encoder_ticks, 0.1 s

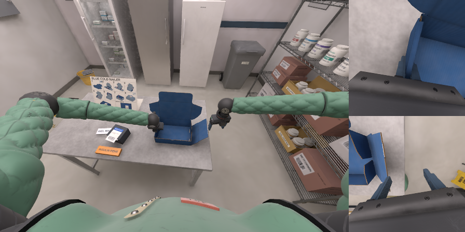R joints 87 59 -115 121 72 -67 58, 603 -288 158, 1 0 -100, 14 -99 0, 85. L joints 74 40 -114 111 43 -60 84, 672 130 36, 31 -3 -95, -10 -100 0, 8. Torso joints 857. Base. Head 0 49. Camera 142 -2 813, 65 0 -76, 0 -100 0
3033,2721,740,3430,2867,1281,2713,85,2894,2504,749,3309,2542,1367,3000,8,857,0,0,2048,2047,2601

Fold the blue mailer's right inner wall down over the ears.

2996,2712,751,3404,2854,1293,2846,85,2893,2504,749,3307,2543,1368,3000,0,857,0,0,2048,2049,2601
